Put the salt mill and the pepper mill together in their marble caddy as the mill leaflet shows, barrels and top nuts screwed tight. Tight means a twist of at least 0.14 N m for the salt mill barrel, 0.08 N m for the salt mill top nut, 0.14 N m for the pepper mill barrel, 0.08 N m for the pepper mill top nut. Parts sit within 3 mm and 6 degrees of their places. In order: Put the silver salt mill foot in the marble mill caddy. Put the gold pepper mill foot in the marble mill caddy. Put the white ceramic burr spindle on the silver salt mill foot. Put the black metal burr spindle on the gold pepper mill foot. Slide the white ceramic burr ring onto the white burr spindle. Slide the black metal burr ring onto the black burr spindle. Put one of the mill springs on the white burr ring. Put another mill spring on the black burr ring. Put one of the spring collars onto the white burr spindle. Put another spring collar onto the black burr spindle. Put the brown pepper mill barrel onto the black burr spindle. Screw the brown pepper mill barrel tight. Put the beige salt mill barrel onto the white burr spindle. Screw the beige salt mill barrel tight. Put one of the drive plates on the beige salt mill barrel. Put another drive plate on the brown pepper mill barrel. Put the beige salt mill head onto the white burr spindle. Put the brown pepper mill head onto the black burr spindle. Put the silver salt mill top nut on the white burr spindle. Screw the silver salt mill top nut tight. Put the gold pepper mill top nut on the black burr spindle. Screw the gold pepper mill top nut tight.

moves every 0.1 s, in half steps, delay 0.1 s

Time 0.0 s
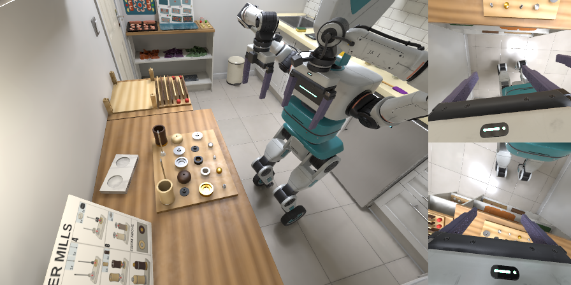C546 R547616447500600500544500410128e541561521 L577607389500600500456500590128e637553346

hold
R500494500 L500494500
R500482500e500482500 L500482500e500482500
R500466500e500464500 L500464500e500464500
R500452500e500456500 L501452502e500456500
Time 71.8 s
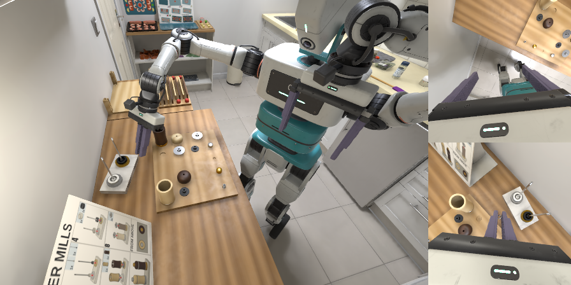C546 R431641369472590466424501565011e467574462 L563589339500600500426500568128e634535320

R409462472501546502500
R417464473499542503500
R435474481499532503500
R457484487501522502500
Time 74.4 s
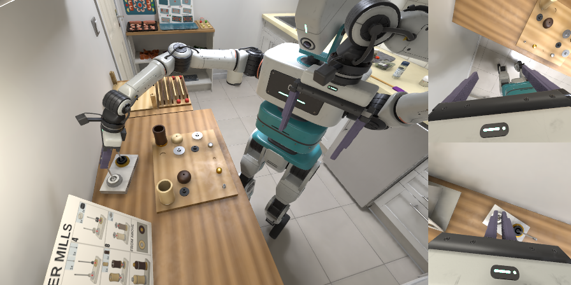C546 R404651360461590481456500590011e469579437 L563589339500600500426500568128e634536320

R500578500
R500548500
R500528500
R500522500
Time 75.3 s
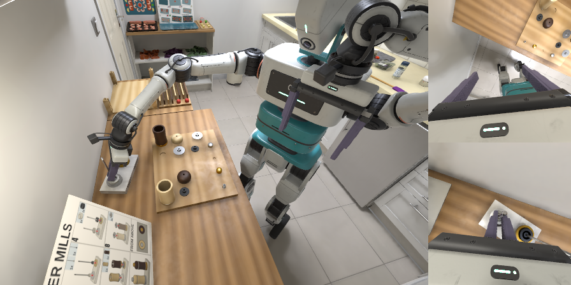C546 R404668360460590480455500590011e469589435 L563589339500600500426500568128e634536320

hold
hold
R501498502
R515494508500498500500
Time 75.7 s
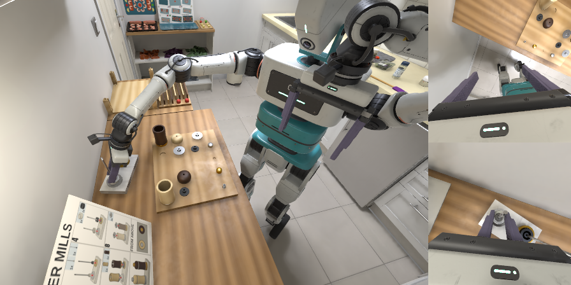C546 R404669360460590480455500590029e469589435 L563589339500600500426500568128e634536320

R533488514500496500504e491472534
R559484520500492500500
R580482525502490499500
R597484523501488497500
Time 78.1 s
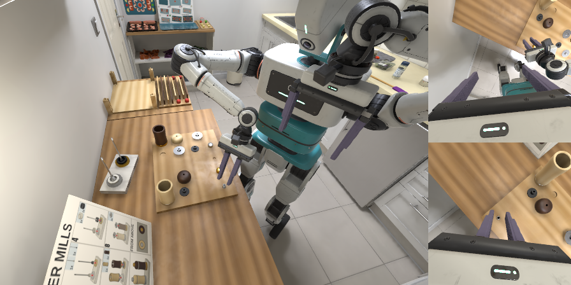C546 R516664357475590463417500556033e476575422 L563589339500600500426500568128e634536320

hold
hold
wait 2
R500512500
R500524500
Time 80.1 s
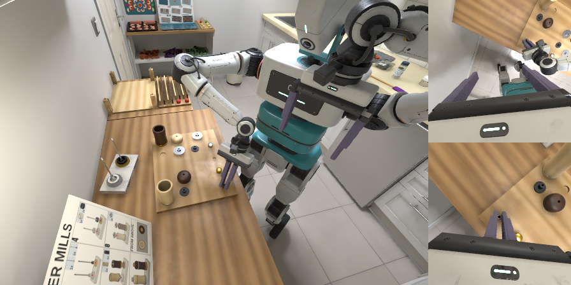C546 R516675358476590463417500556012e476582419 L563589339500600500426500568128e634536320

hold
R492488502
R480476504500504500500
R450470513501510502500
R426468520500514500500e474470562
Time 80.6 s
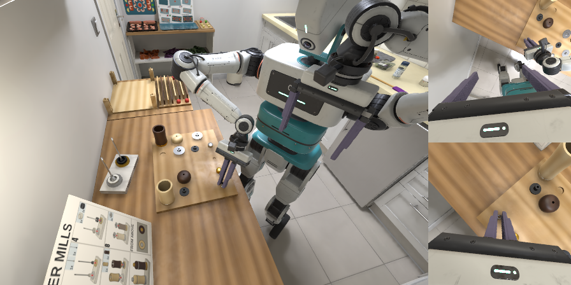C546 R511671359474590464419500558012e474579424 L563589339500600500426500568128e634536320

R409466522500516500500e474470573
R406466524500516500500e479472575
R404464525501518502500e483478573
R402464524501518502500e486484571
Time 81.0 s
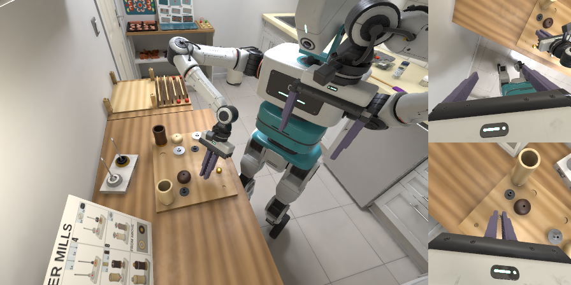C546 R494665363471590467425501567012e470574437 L563589339500600500426500568128e634536320

R402464524502518499500e490488569
R404464525500518500500e494490565
R404464525501518502500e498490556
R404464525501518502500
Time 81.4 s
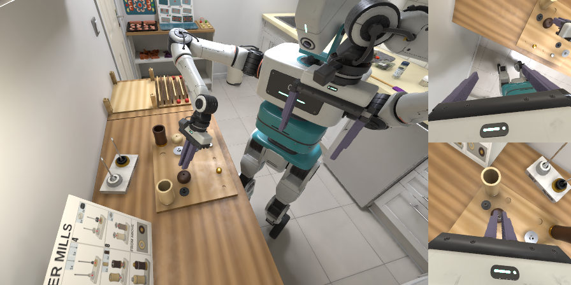C546 R472657369467590471435500576012e468571452 L563589339500600500426500568128e634536320

R403462523500520500500
R402462524500520500500
R402464526501518502500
R404464525501518502500e503494521
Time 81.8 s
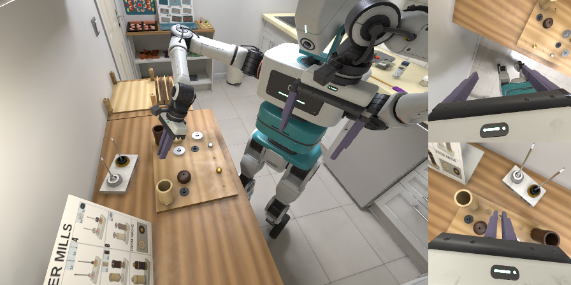C546 R451649374464590477447500585012e468571462 L563589339500600500426500568128e634536320

R404464525501518502500e503492514
R404464525501518502500e502494508
R404464525499518503500e501496502
R405462522498518501500e501494497
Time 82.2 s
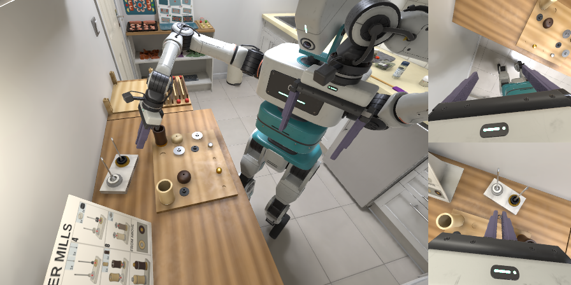C546 R430641380461590482458500591012e468570466 L563589339500600500426500568128e634536320

R409466522500516500500
R418470522501514502500
R436476517501512502500
R457482510499508503500
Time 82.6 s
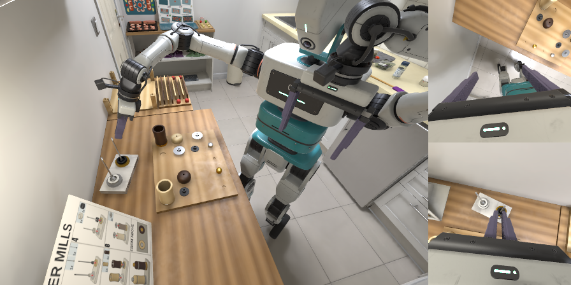C546 R411634385459590487469500595012e468569464 L563589339500600500426500568128e634536320

R480490504499504503500
hold
R498500501
hold
hold
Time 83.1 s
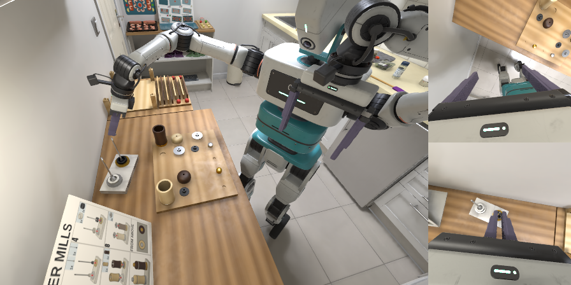C546 R407632386458590487472500596012e468569462 L563589339500600500426500568128e634536320

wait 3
R492500498
R482502496
R481508494
R486512496
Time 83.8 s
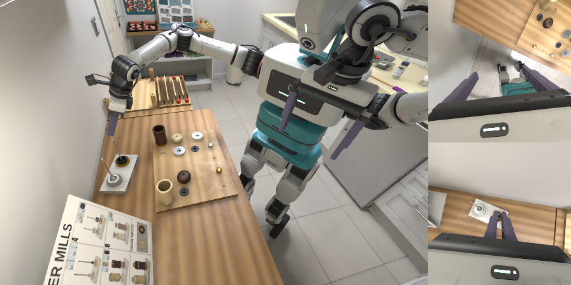C546 R405632386458590488472500596012e468570460 L563589339500600500426500568128e634536320

R494512497
R497514499
R500528500
R500546500
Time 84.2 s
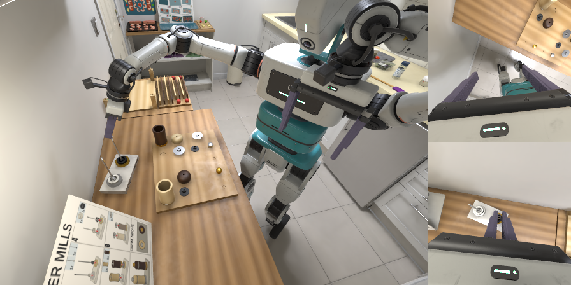C546 R403635385458590487472500596012e468570460 L563589339500600500426500568128e634536320

R500566500
R500584500
R500598500e495530491
R500602500
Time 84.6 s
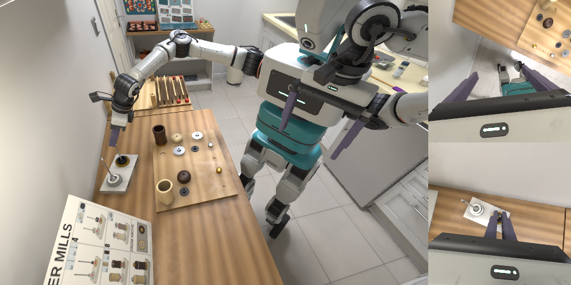C546 R403649385458590488472500596012e466576459 L563589339500600500426500568128e634536320

R500578500
R501548502
R500528500
R500520500
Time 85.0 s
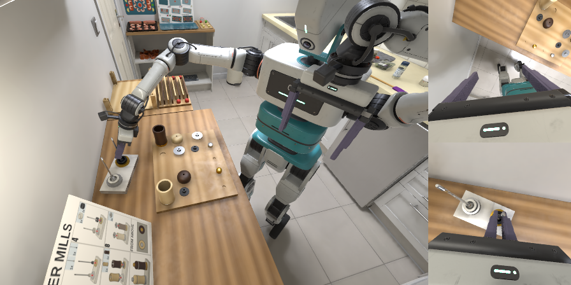C546 R403666385458590488472500596012e466582457 L563589339500600500426500568128e634536320

R500512500
hold
hold
R500502500502500499517
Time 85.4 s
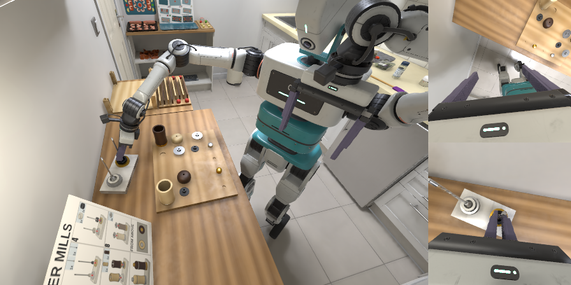C546 R403668385457590487472500596012e466583456 L563589339500600500426500568128e634536320

hold
hold
hold
R500502500
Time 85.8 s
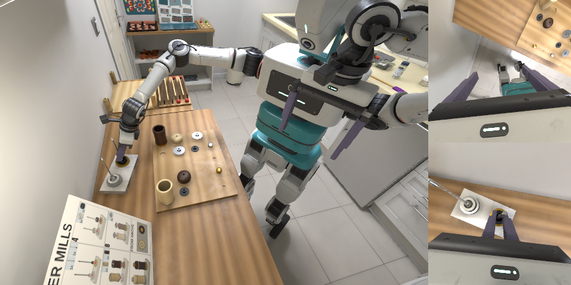C546 R403669385458590488472499596029e466583456 L563589339500600500426500568128e634536320

hold
R508498502
R522498506500502500500
R542496514499504498507
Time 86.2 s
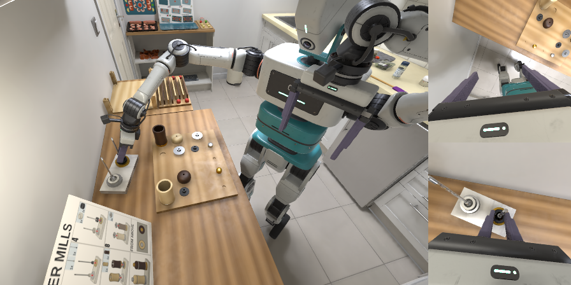C546 R405668386458590488472500596029e466583456 L563589339500600500426500568128e634536320

R564496522499504498500
R581496527501504497500
R590496531501506497500
R594494531501508497500
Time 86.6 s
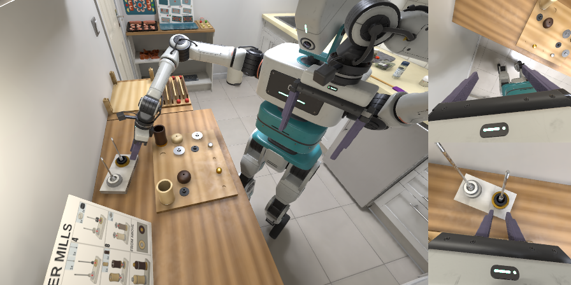C546 R420667390458590489475500597036e466580464 L563589339500600500426500568128e634536320

R595494532503506496500
R594494531503506496500
R596494530503506496500
R597494531502508495500
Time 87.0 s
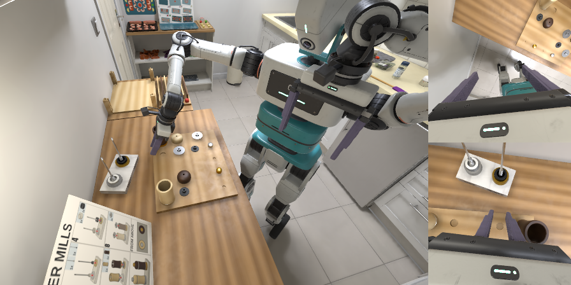C546 R440666397459591491480500598036e467580473 L563589339500600500426500568128e634536320

R595496532500508496500
R595496532501506497500
R597496531503506496500
R593496529503506496500
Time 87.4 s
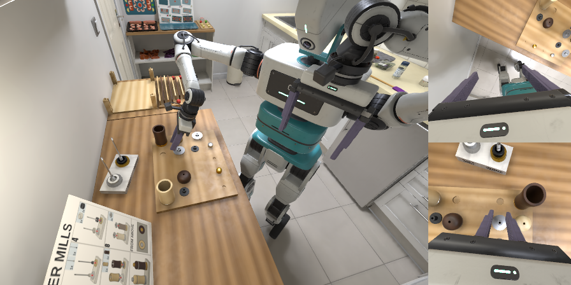C546 R461665404461592493484501599036e468581477 L563589339500600500426500568128e634536320

R586496528503506496500e496492489
R571496525503506496500e497490481
R553498517
R533500510501502497500
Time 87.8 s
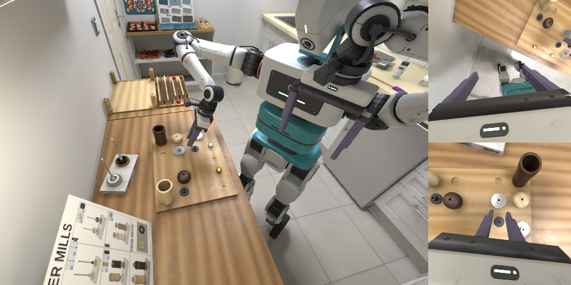C546 R479663409462592496489500599036e467580474 L563589339500600500427500568128e634536320

hold
R501500502
hold
hold
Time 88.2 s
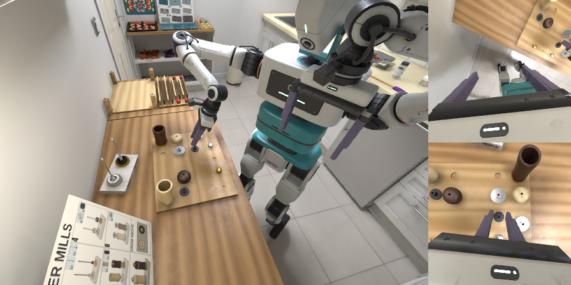C546 R481663410463593496489500599036e467580473 L563589339500600500426500568128e634536320

hold
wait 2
R500510500
R500524500
R501538502
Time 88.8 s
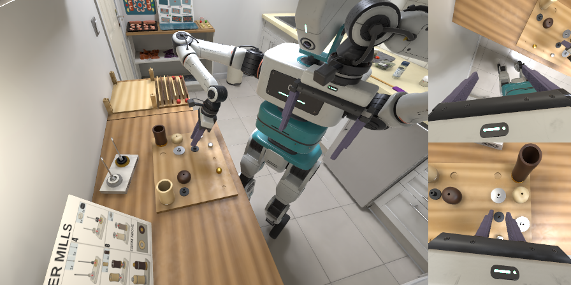C546 R481666410463593496489500599036e467581473 L563589339500600500426500568128e634536320

R503544501
R503540501
R501530502
R500514500
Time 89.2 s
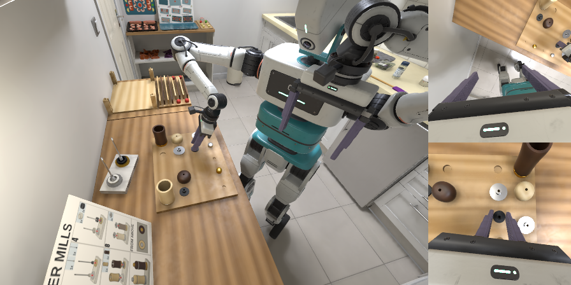C546 R481674410463593496489500599036e466584471 L563589339500600500426500568128e634536320

hold
hold
R500500500500500500471
hold
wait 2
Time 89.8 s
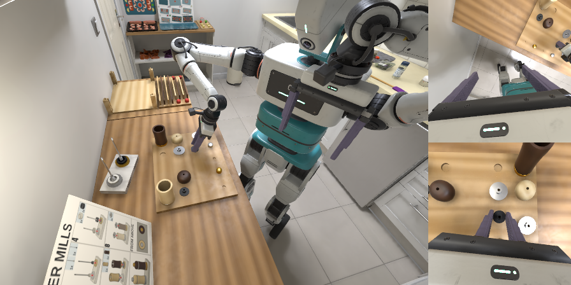C546 R481675410463593496489500599034e466585470 L563589339500600500426500568128e634536320

hold
hold
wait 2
R493488495
R484474488500498500500e503480505
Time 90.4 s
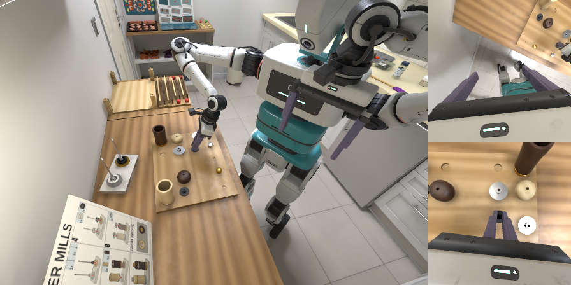C546 R481675410463593496489500599015e466585470 L563589339500600500426500568128e634536320

R463466474e503476505
R442464461500496500500e503480505
R429460450500494500500e502478499
R424458448500494500500e502480495
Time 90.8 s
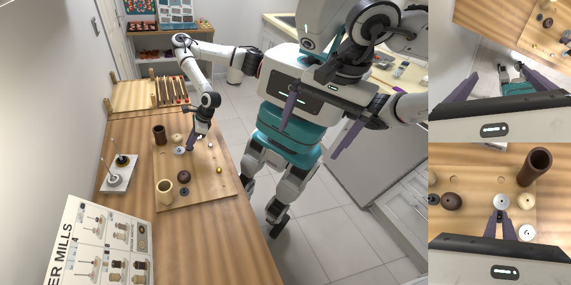C546 R474668405463593495487500599015e467581472 L563589339500600500427500568128e634535320

R423456446498494501500e502480483
R423456446499494503500
R423454446499494503500
R423456446500494500500
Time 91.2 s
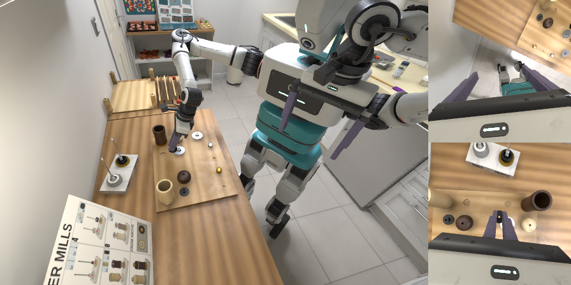C546 R457659393463593494483500599015e467576468 L563589339500600500426500568128e634535320

R423456446
R423456446498496501500
R423456446499494503500
R423456446499494503500e504484450
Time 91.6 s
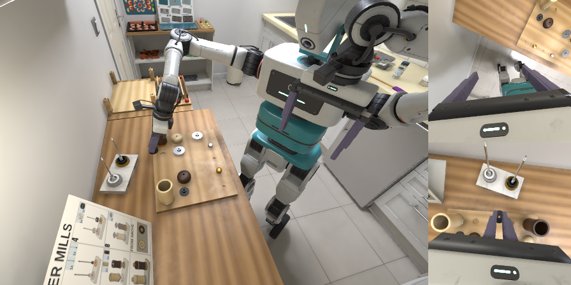C546 R440649382464593493479500598015e467574461 L563589339500600500426500568128e634535320

R423456446499494503500
R423454446498494501500
R428458451498494501500
R432462455499494503500
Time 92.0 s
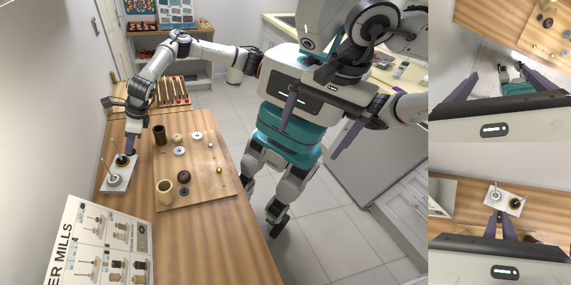C546 R421638369465593491474500597015e469571444 L563589339500600500426500568128e634536320

R449472464
R467482477499498503500
R483490489
hold
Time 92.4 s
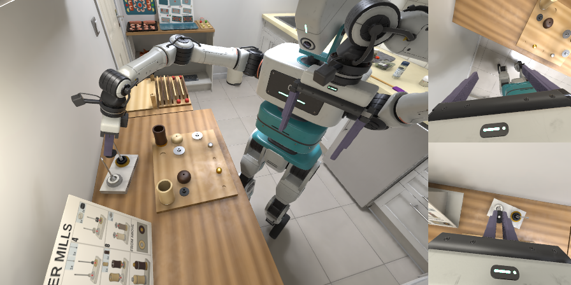C546 R412633362464593490472500596015e471572436 L563589339500600500426500568128e634536320

hold
hold
hold
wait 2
R482502496
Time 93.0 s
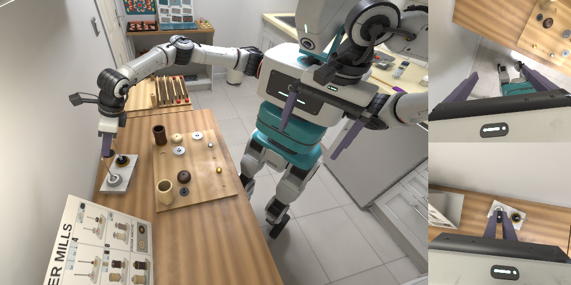C546 R411632362464593489472500596015e471572435 L563589339500600500426500568128e634536320

R467504490
R466508489
R473510492
R485512497
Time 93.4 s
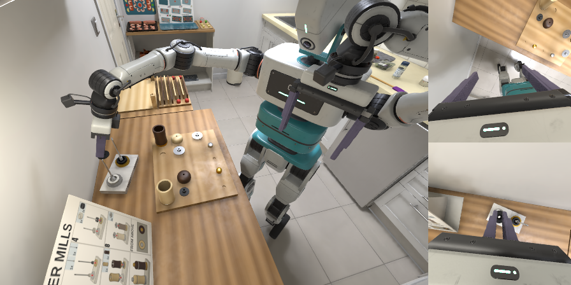C546 R405634360464593490472500596015e473575428 L563589339500600500426500568128e634536320

R495514498
R500528500
R500544500
R500566500
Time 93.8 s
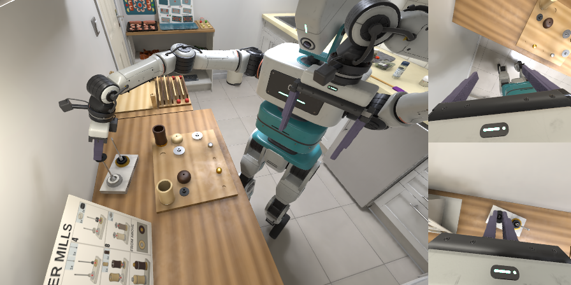C546 R404639360464593489472500596015e472578428 L563589339500600500426500568128e634536320

R500580500
R500580500
R500568500
R500552500
